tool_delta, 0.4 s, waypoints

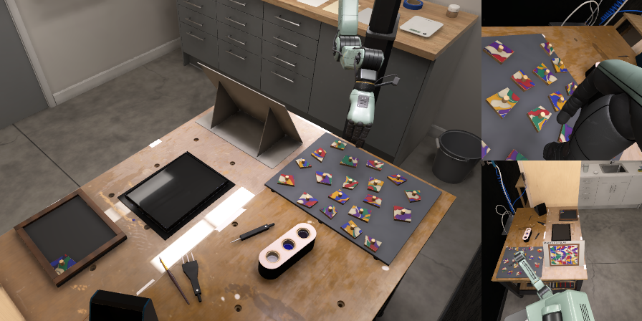R 405 874 1018, 0 100 1, -26 1 -96, 17, tips 20 31 149, 20 81 150, 8 53 89, -13 48 80. Base. Camera 1027, 0 69 72, 100 0 0

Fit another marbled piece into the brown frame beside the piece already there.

R637521550499501476501t500500500i500500500m500500500r500500500 B500500500
